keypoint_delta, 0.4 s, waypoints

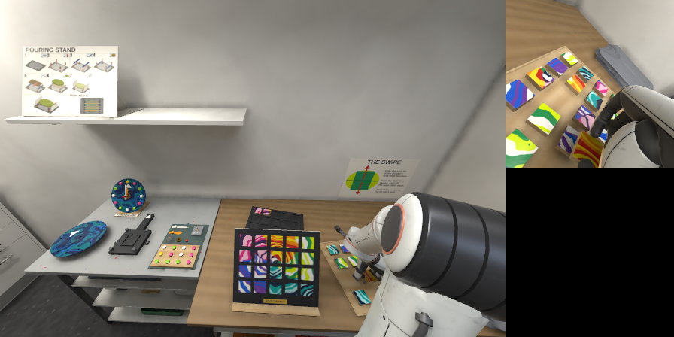R 476 737 380, 1 100 -8, 98 0 22, 22, tips 24 36 155, 24 96 156, 9 63 93, -14 59 83, -31 58 75. Base. Camera 792, 0 50 87, 100 0 0

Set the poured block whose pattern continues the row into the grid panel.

R454479589517500498484501503t501510497i502490497m500501497r500503496l501501497 B500500500
